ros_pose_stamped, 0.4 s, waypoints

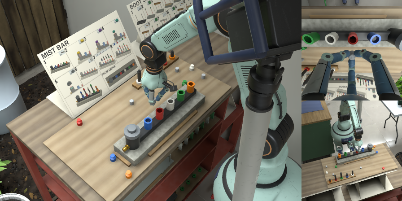R 404 22 156, 0 -1 -100, 50 87 -1, 13, tips 0 -14 146, 12 8 146, -14 8 146. Base. Camera -176 682 1082, 46 -51 -73, -74 -67 0
pose: {position: {x: 0.4036, y: 0.0223, z: 0.1560}, orientation: {x: 0.257, y: 0.966, z: -0.003, w: 0.002}}
gripper: {position: 0.0134}
thumb: {thumb_x: 0.0000, thumb_y: -0.0138, thumb_z: 0.1458}
index: {index_x: 0.0124, index_y: 0.0077, index_z: 0.1456}
middle: {middle_x: -0.0137, middle_y: 0.0077, middle_z: 0.1455}
base: {forward: 0.0000, left: 0.0000, turn_left: 0.000}

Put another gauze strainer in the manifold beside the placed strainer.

pose: {position: {x: 0.3720, y: 0.0250, z: 0.1564}, orientation: {x: 0.257, y: 0.966, z: -0.004, w: -0.003}}
gripper: {position: 0.0006}
thumb: {thumb_x: 0.0000, thumb_y: -0.0062, thumb_z: 0.1420}
index: {index_x: 0.0036, index_y: 0.0018, index_z: 0.1408}
middle: {middle_x: -0.0043, middle_y: 0.0022, middle_z: 0.1402}
base: {forward: -0.0002, left: 0.0001, turn_left: 0.000}
